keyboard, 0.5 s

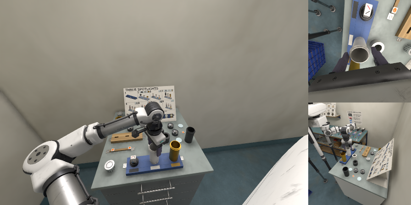R 1 461 327, 0 100 0, -54 0 84, 68. Base. Camera 1485, 0 51 86, 100 0 0

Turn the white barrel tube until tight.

> a1 f2 s1 q29
